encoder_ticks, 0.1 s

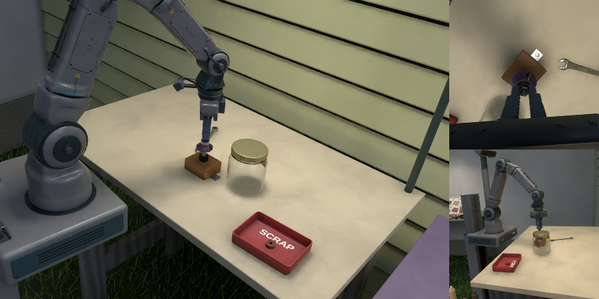R joints 0 17 -9 119 4 44 29, 478 -51 129, 1 0 -100, 64 77 1, 14. Torso joints 588. Base. Camera -291 -865 763, 62 59 -52, 73 -67 11
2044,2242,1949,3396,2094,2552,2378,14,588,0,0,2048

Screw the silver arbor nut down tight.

2043,2242,1949,3396,2094,2552,2383,28,588,0,0,2048
